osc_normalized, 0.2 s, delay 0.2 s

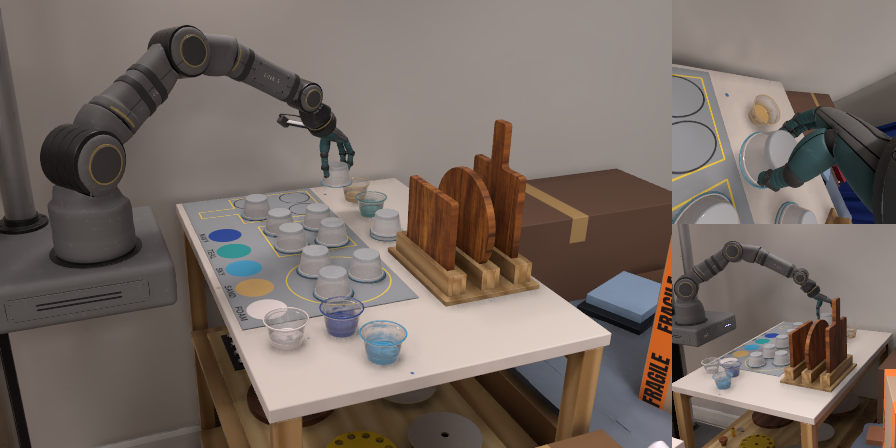R 604 287 114, 3 -6 -100, 88 48 0, 52, tips 13 6 105, 20 71 105, 6 71 105. Base. Camera 53 -1148 616, 33 86 -38, 93 -36 0

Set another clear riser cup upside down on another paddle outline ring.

[-0.103, 0.247, -0.043, 0.005, -0.002, -0.008, 0.07, 0.011, -0.002, 0.000, 0.000, 0.000, 0.000, 0.000, 0.000, 0.000, 0.000, 0.000, 0.000]
